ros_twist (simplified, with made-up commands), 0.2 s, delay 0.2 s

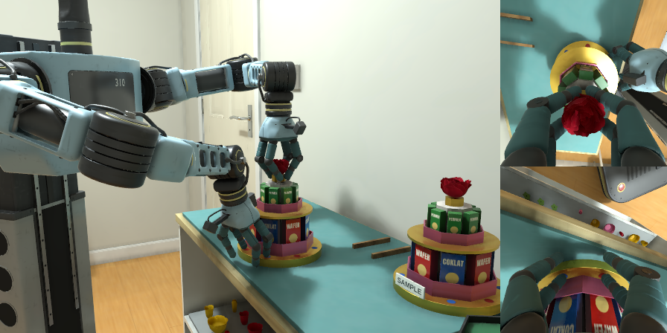R 384 112 39, 11 27 -96, -92 39 0, 54, tips 19 -35 131, 19 35 131, -19 35 131, -19 -34 131. L 424 206 200, 0 1 -100, -62 -79 0, 4, tips 19 10 130, 19 -10 129, -19 -11 130, -19 10 129. Base. Camera 724 -736 398, -36 92 -18, 93 36 -2

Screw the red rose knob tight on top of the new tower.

right_twist: {linear: {x: 0.000, y: 0.000, z: 0.000}, angular: {x: 0.00, y: 0.00, z: 0.00}}
right_gripper: {position: 0.054}
right_thumb: {thumb_x: 0.000, thumb_y: 0.000, thumb_z: 0.000}
right_index: {index_x: 0.000, index_y: 0.000, index_z: 0.000}
right_middle: {middle_x: 0.000, middle_y: 0.000, middle_z: 0.000}
right_ring: {ring_x: 0.000, ring_y: 0.000, ring_z: 0.000}
left_twist: {linear: {x: 0.000, y: 0.000, z: 0.000}, angular: {x: 0.00, y: 0.00, z: -2.27}}
left_gripper: {position: 0.000}
left_thumb: {thumb_x: 0.000, thumb_y: 0.000, thumb_z: 0.000}
left_index: {index_x: 0.000, index_y: 0.000, index_z: 0.000}
left_middle: {middle_x: 0.000, middle_y: 0.000, middle_z: 0.000}
left_ring: {ring_x: 0.000, ring_y: 0.000, ring_z: 0.000}
cmd_vel: {linear: {x: 0.000, y: 0.000}, angular: {z: 0.00}}
